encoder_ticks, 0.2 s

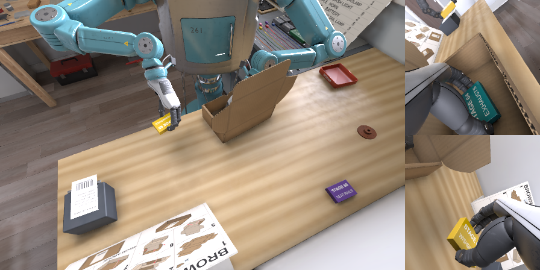R joints 96 46 -97 129 40 -72 47, 494 -141 879, 22 -27 -94, 78 63 0, 45, tips 15 17 124, 21 76 125, 4 76 125. L joints 41 47 -62 133 31 -66 29, 379 103 766, -1 0 -100, -70 71 0, 70, tips 15 -4 125, 21 -89 126, 4 -89 125. Torso joints 226. Base. Camera 871 2 1369, -54 -4 -84, -1 100 -4
3145,2569,949,3514,2505,1227,2579,45,15,17,124,21,76,125,4,76,125,2509,2588,1347,3564,2405,1295,2373,70,15,-4,125,21,-89,126,4,-89,125,226,0,0,2048

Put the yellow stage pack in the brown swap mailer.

3145,2569,949,3514,2505,1227,2579,30,16,35,121,21,64,123,5,68,123,2497,2589,1342,3554,2390,1313,2369,55,16,-21,124,21,-77,125,4,-83,124,226,0,0,2048
